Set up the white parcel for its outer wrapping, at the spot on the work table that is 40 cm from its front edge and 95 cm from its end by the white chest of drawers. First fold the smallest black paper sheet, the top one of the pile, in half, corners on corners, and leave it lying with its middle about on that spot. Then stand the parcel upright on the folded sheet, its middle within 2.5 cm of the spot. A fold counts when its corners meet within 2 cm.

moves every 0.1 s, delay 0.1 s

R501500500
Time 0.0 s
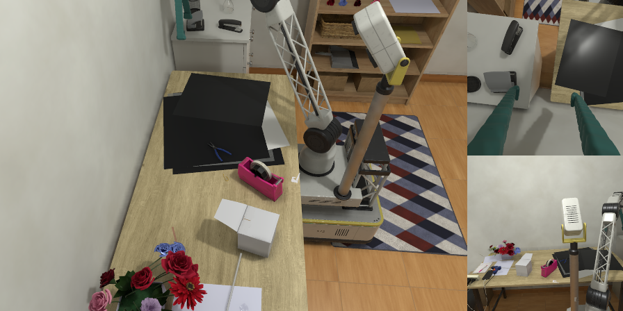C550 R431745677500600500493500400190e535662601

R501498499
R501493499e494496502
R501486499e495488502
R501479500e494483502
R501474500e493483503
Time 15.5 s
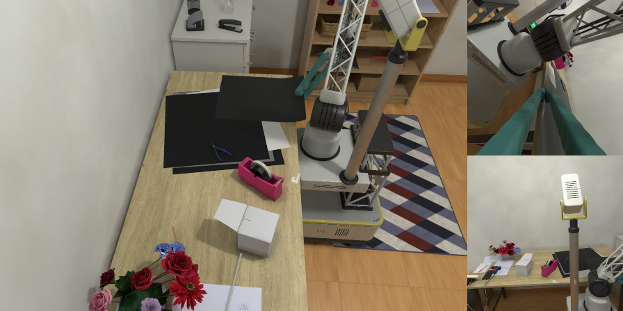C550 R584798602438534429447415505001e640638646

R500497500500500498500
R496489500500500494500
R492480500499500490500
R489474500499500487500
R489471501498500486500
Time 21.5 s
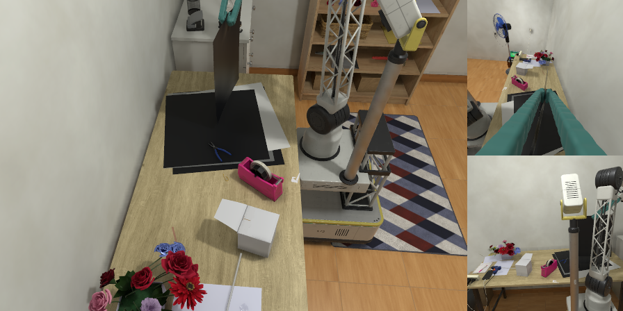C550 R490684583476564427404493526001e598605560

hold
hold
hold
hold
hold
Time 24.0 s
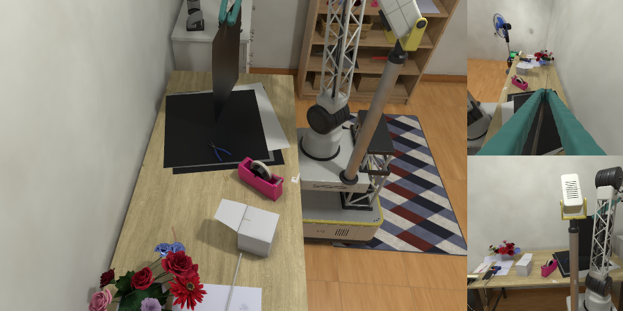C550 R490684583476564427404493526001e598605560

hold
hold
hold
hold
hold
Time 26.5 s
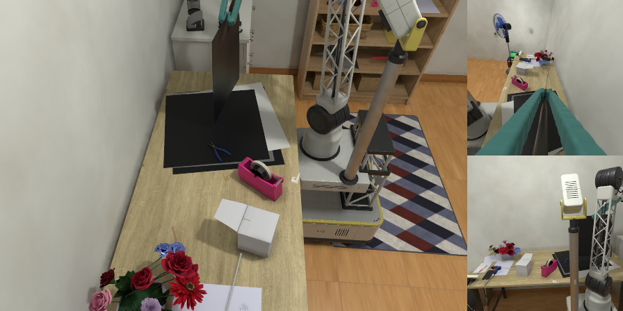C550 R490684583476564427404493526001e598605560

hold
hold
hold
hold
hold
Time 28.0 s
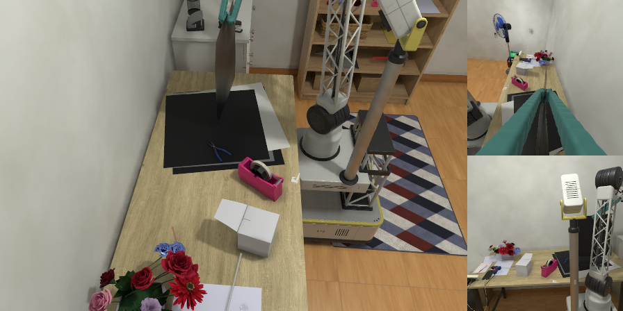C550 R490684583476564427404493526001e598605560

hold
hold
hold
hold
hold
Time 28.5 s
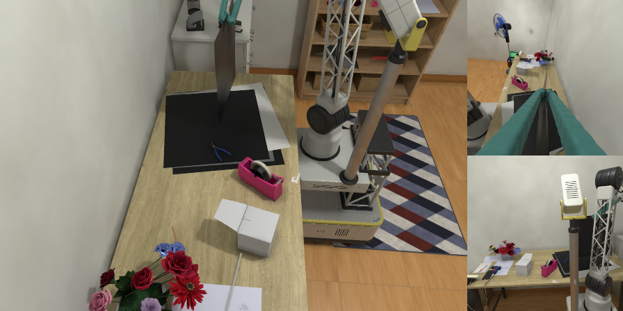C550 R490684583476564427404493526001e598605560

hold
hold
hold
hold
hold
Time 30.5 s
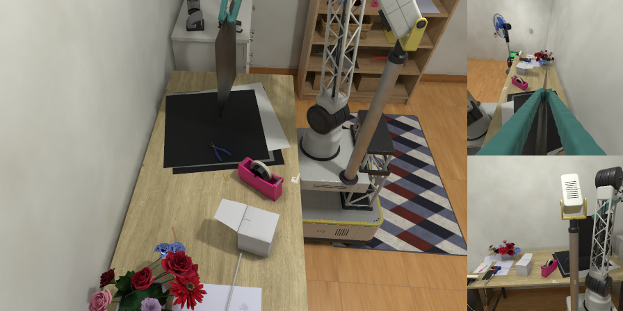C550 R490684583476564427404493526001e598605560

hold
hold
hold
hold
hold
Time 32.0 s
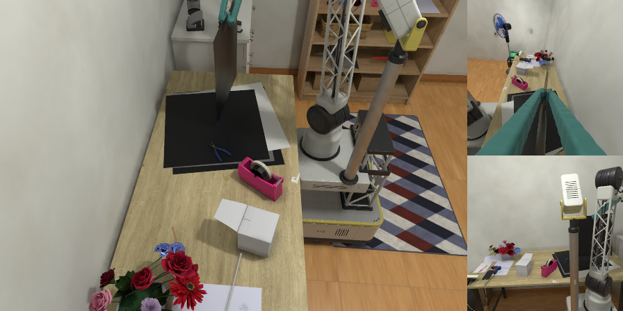C550 R490684583476564427404493526001e598605560

hold
hold
hold
hold
hold
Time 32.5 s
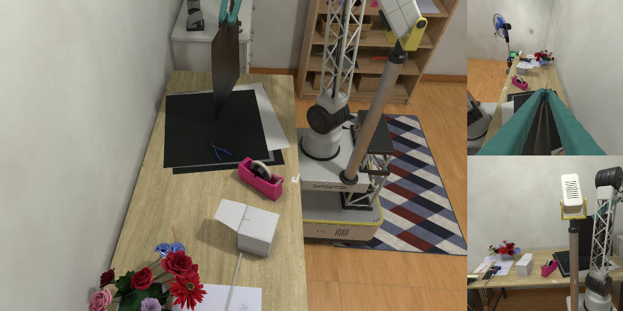C550 R490684583476564427404493526001e598605560

hold
hold
hold
hold
hold
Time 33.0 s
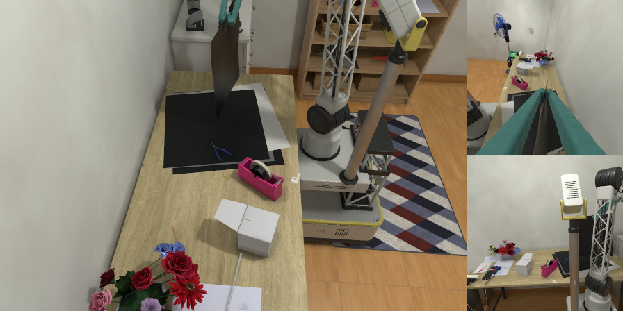C550 R490684583476564427404493526001e598605560

hold
hold
hold
hold
hold
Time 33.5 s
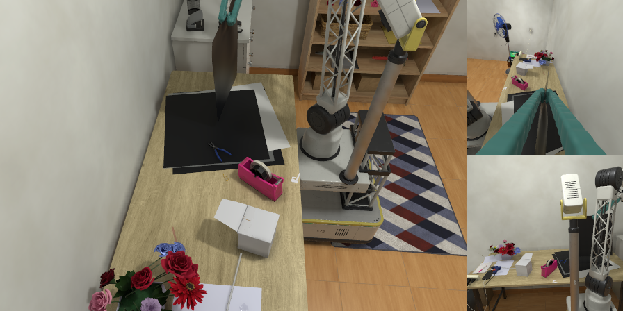C550 R490684583476564427404493526001e598605560

R496501490499501500500
R490501479499503499500
R483500466499505499500
R479500457499506499500
R476500452499507500500
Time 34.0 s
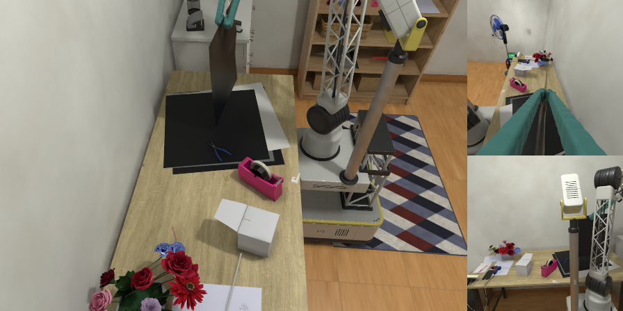C550 R485684575475564427404495529001e600604556

R475500452498508500500
R476500452498508500500
R476500452497508500500
R476500452498508500500
R476499452498508500500
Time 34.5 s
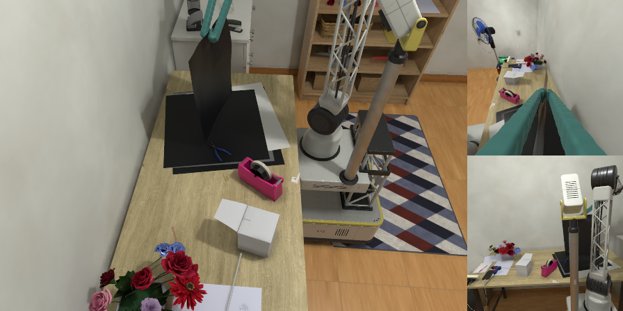C550 R470684547469564429408500540001e610604546

R476499452498508500500
R475500453497508501500
R476500452497508501500
R476500452497508500500
R476500452497507500500
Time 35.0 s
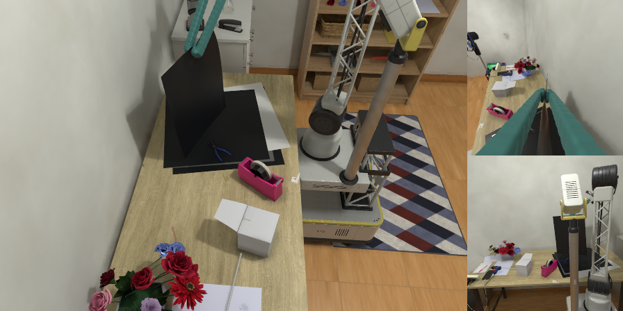C550 R457684522462563432414503551001e617604544

R475500452497507500500
R475499453497507501500
R476499453497508501500
R476500452496508500500
R476500452496507500500
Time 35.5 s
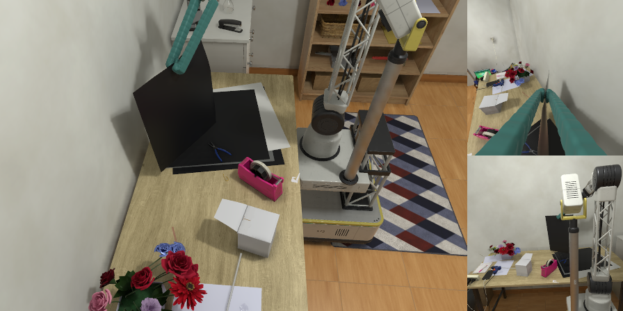C550 R444684499457563436420506559001e618604545

R477501451497506500500
R482501450497506500500
R494504449496506499500
R508507450495505498500
R522511455494503498500
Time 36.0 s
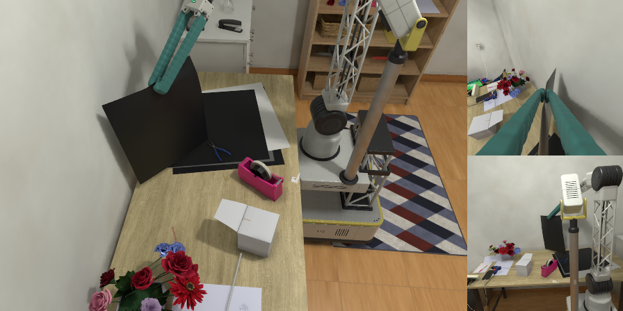C550 R434685473452563439427510568001e614604547

R532515459494501497500
R537519463494499496500
R536523466494499495500
R535528468494499494500
R534532469494498493500
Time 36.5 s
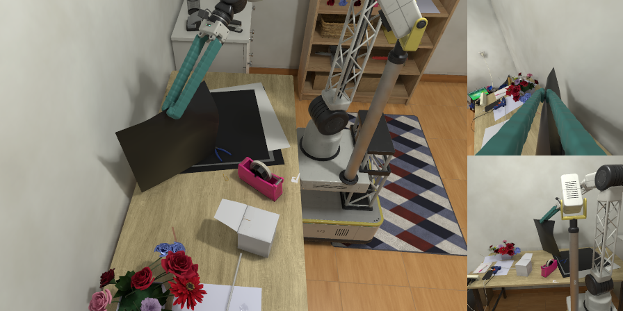C550 R450695450453559434431522569001e623605551

R533534471494498493500
R531536472494499493500
R529538473495499493500
R527541475495499493500
R525544478494499493500
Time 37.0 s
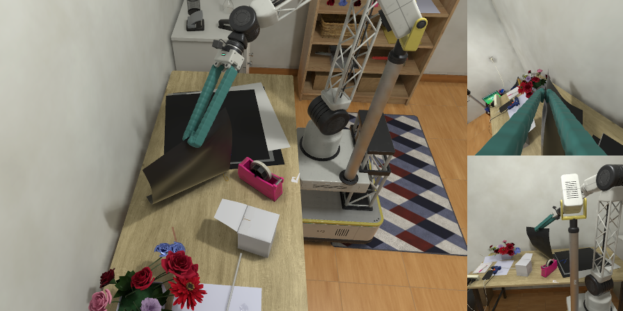C550 R464711436459557429433534566001e622605552

R523546480493499493500
R517549485493499492500
R511549490493499492500
R505542496494499493500
R502530500496499494500
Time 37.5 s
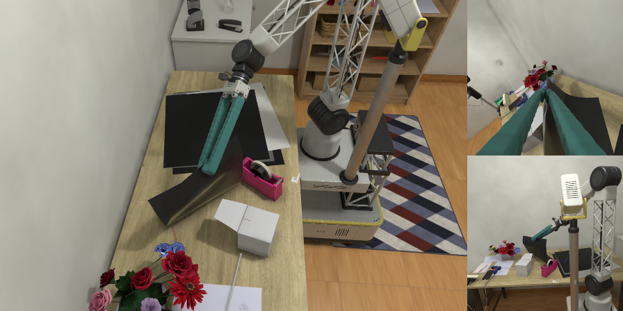C550 R474738427467552421439552560001e604604545

R501516501
R501506500
hold
hold
hold
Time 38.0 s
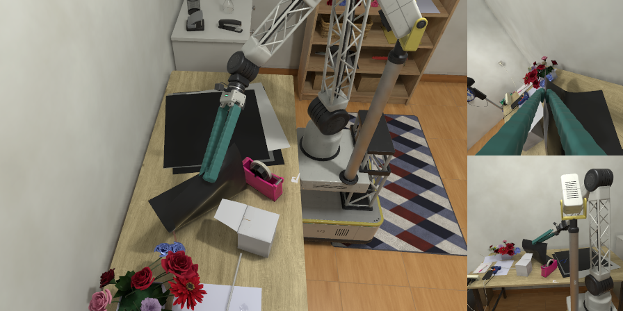C550 R474744427470551420440556558001e598604543

hold
R501500500499501500500
hold
hold
hold
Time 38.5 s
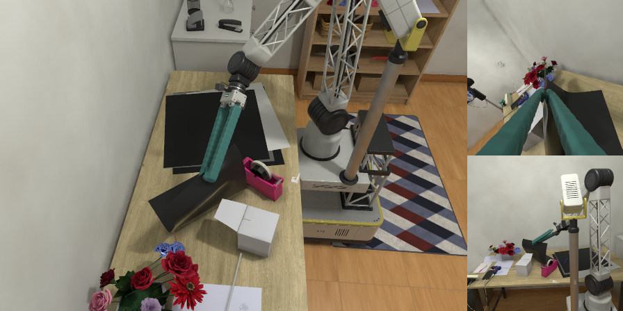C550 R474744427469551420441556558001e599604543

hold
hold
hold
hold
hold
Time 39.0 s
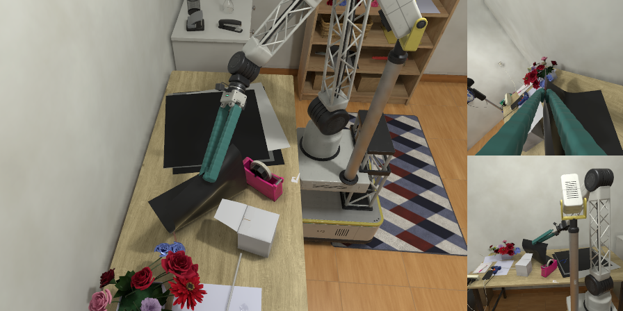C550 R474744427469551420441556558001e599604543

hold
hold
hold
hold
hold
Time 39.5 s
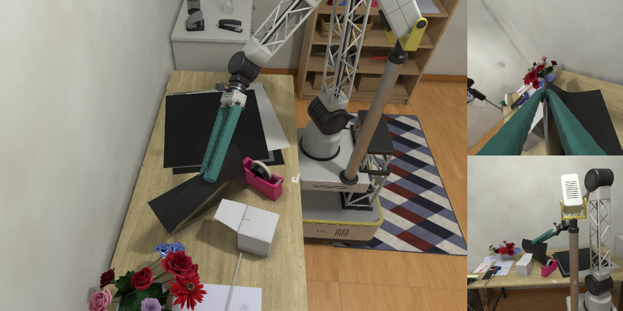C550 R474744427469551420441556558001e599604543

hold
hold
hold
hold
hold
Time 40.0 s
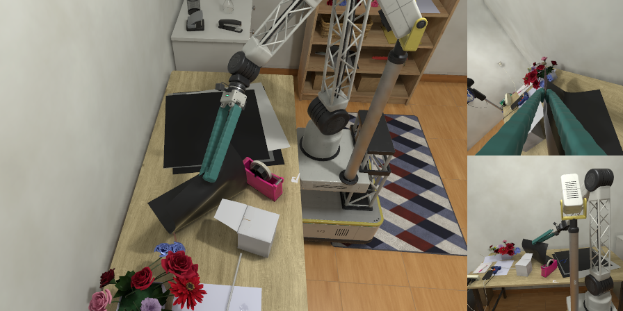C550 R474744427469551420441556558001e599604543

hold
hold
hold
hold
hold
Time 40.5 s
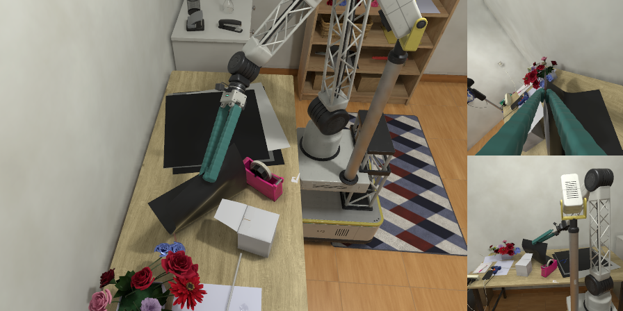C550 R474744427469551420441556558001e599604543

hold
hold
hold
hold
hold
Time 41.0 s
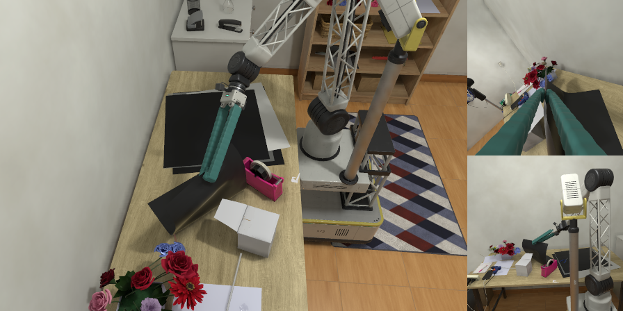C550 R474744427469551420441556558001e599604543

hold
hold
hold
hold
hold
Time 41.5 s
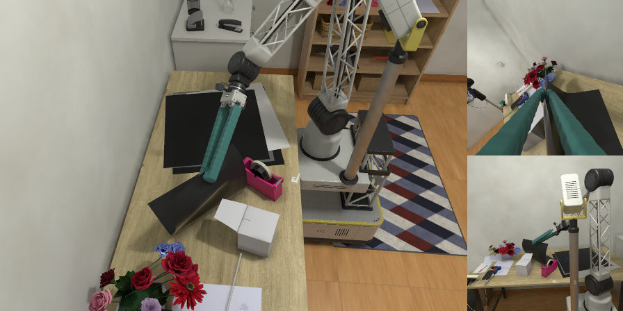C550 R474744427469551420441556558001e599604543

hold
hold
hold
hold
hold
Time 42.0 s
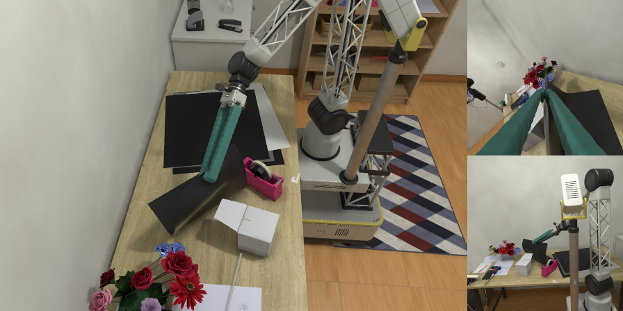C550 R474744427469551420441556558001e599604543

hold
hold
hold
hold
hold
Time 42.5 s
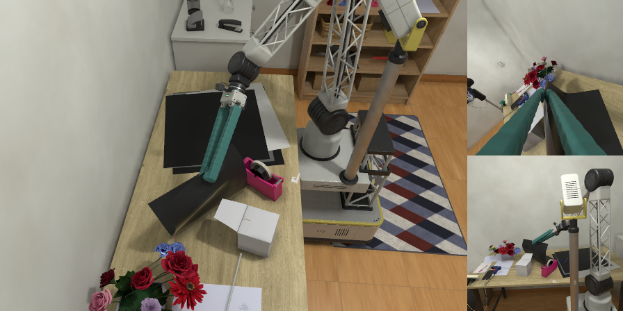C550 R474744427469551420441556558001e599604543

hold
hold
hold
hold
hold
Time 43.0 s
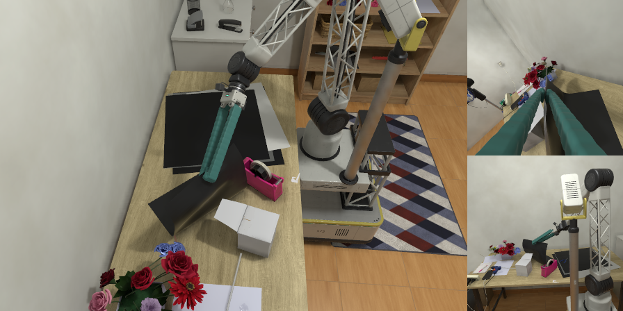C550 R474744427469551420441556558001e599604543

hold
hold
hold
hold
hold
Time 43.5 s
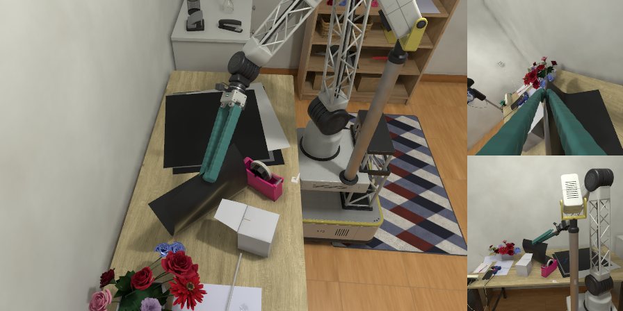C550 R474744427469551420441556558001e599604543

hold
hold
hold
hold
hold
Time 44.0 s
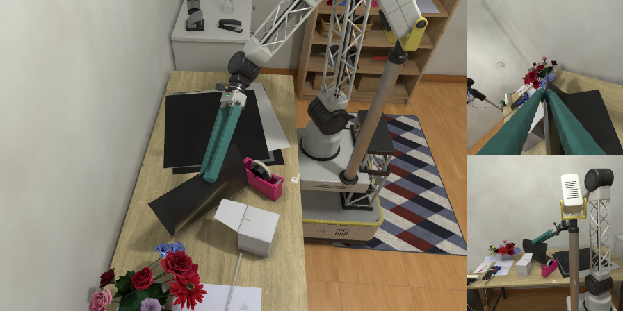C550 R474744427469551420441556558001e599604543

hold
hold
hold
hold
hold
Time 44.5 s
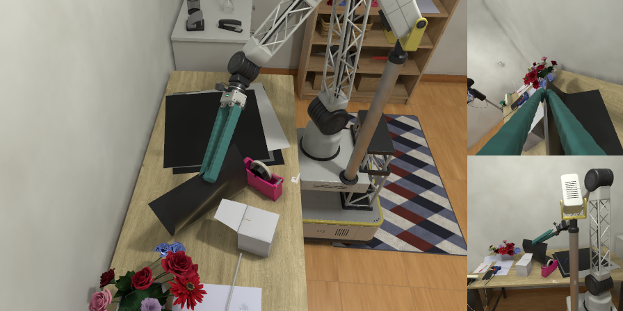C550 R474744427469551420441556558001e599604543

hold
hold
hold
hold
hold
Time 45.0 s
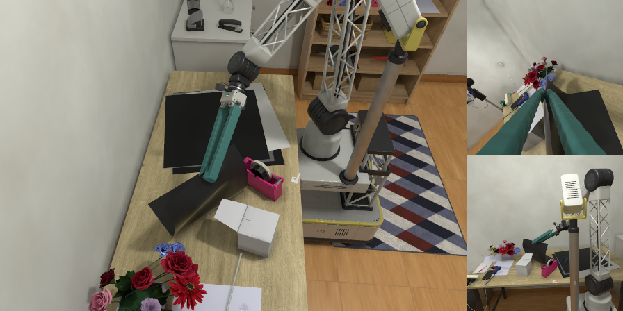C550 R474744427469551420441556558001e599604543

hold
hold
hold
hold
hold
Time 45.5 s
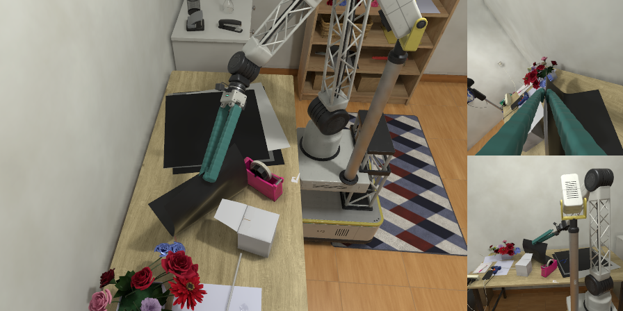C550 R474744427469551420441556558001e599604543

hold
hold
hold
hold
hold
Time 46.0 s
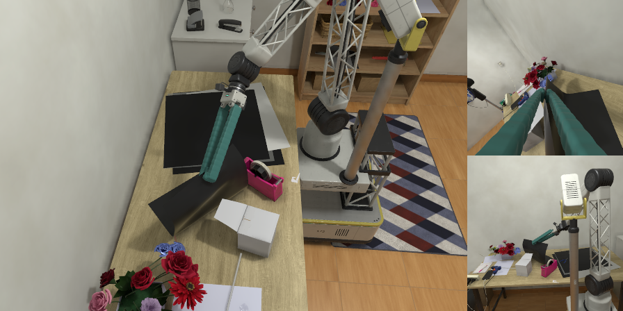C550 R474744427469551420441556558001e599604543

hold
hold
hold
hold
hold
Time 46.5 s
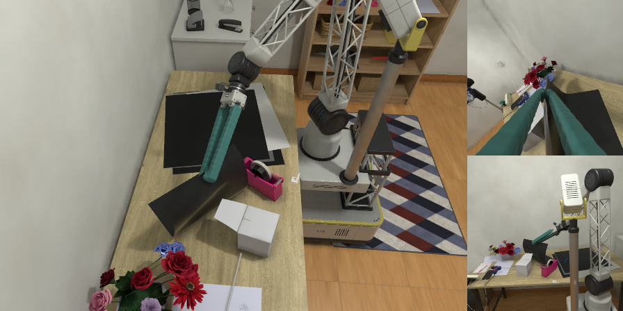C550 R474744427469551420441556558001e599604543

hold
hold
hold
hold
hold
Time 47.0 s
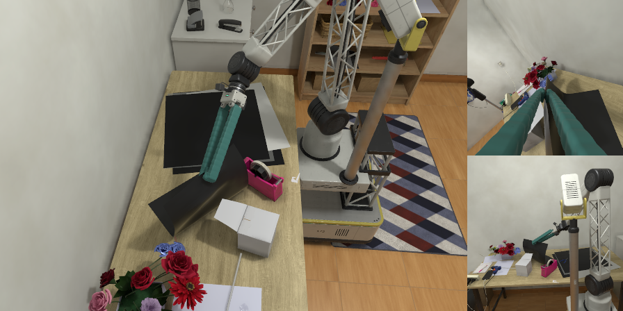C550 R474744427469551420441556558001e599604543

hold
hold
hold
hold
hold
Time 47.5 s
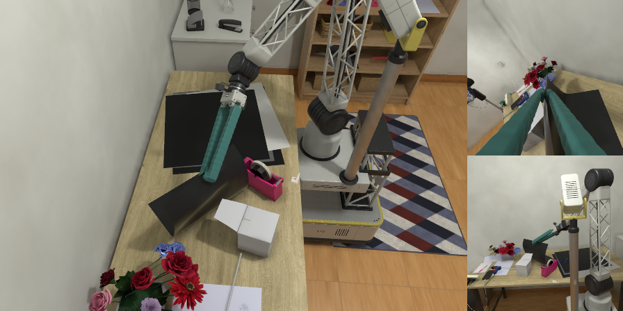C550 R474744427469551420441556558001e599604543

hold
hold
hold
hold
hold
